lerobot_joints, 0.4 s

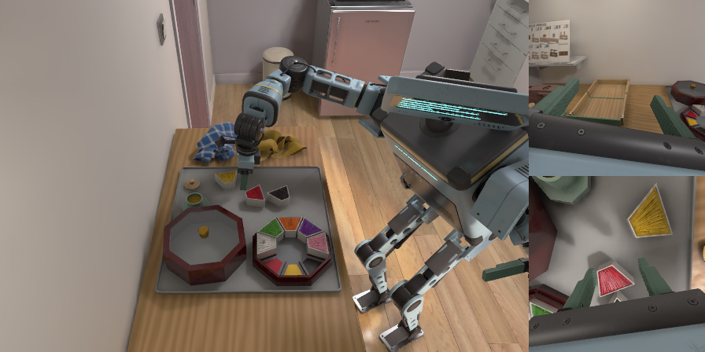R joints 140 48 -108 92 -85 82 67, 581 -308 87, 10 -4 -99, -42 -91 0, 64. L joints 36 63 57 129 -96 68 -7, 430 453 388, 97 -25 -7, -26 -92 -30, 110. Torso joints 323. Base. Camera 954 577 970, -34 -66 -67, -89 45 0
{"right_j1.pos": 139.6, "right_j2.pos": 48.3, "right_j3.pos": -107.8, "right_j4.pos": 92.4, "right_j5.pos": -84.7, "right_j6.pos": 82.1, "right_j7.pos": 67.3, "right_grip.pos": 58, "left_j1.pos": 35.5, "left_j2.pos": 62.8, "left_j3.pos": 56.6, "left_j4.pos": 129.4, "left_j5.pos": -95.7, "left_j6.pos": 68.0, "left_j7.pos": -7.0, "left_grip.pos": 100, "t1.pos": 322.8, "forward.pos": 0.0, "left.pos": 0.0, "turn_left.pos": 0.0}

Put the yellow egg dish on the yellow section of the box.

{"right_j1.pos": 135.4, "right_j2.pos": 48.7, "right_j3.pos": -106.1, "right_j4.pos": 75.0, "right_j5.pos": -80.3, "right_j6.pos": 85.7, "right_j7.pos": 36.0, "right_grip.pos": 58, "left_j1.pos": 35.5, "left_j2.pos": 62.8, "left_j3.pos": 56.6, "left_j4.pos": 129.4, "left_j5.pos": -95.7, "left_j6.pos": 68.0, "left_j7.pos": -7.1, "left_grip.pos": 100, "t1.pos": 322.8, "forward.pos": -0.2, "left.pos": -0.1, "turn_left.pos": 0.0}
